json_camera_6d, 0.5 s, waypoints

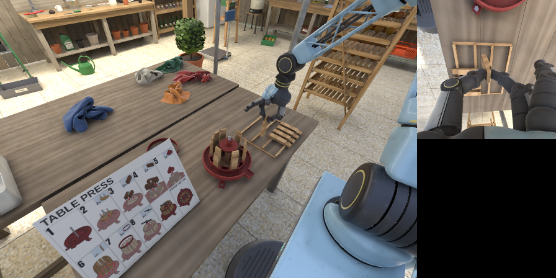R 287 -105 929, -9 66 74, -72 -56 41, 2, tips 0 -12 175, 30 106 171, 0 14 177, -30 106 172. Camera 744, 2 -72 -70
{"arm": {"position": [0.287, -0.105, 0.929], "rotation": [-0.690, 0.497, -0.526, -0.719, -0.559, 0.414], "gripper": 0.002, "thumb": [0.000, -0.012, 0.175], "index": [0.030, 0.106, 0.171], "middle": [0.000, 0.014, 0.177], "ring": [-0.030, 0.106, 0.172]}}

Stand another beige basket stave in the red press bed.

{"arm": {"position": [0.146, -0.145, 0.940], "rotation": [-0.435, 0.621, -0.652, -0.896, -0.370, 0.246], "gripper": 0.000, "thumb": [0.000, 0.013, 0.162], "index": [0.030, 0.096, 0.175], "middle": [0.000, -0.026, 0.153], "ring": [-0.030, 0.108, 0.170]}}
